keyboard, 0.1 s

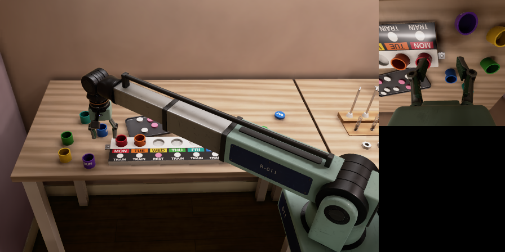R -279 903 1026, 1 100 0, -100 1 -6, 62. Base. Camera 1842, 2 64 77, 100 -3 0

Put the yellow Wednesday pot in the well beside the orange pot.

> a22 f1 s7
